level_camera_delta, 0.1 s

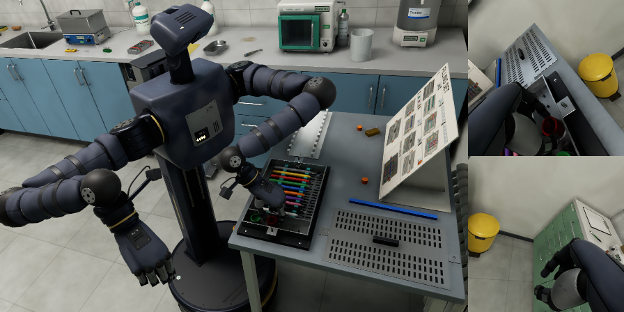R -225 624 426, 0 100 0, 69 0 -72, 5, tips 15 33 124, 16 61 125, 6 44 74, -10 40 66, -21 39 59. L 12 788 693, 0 100 1, -93 0 37, 15, tips 15 -25 125, 15 -66 125, 7 -44 64, -10 -42 57, -22 -41 52. Base. Camera 1707, -8 61 79, 99 13 0

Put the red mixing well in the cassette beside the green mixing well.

R500500500500500500501t500500500i500500500m500501499r500501499l500500500 L500504501500500500486t502493498i501507498m500500500r500500500l501501500
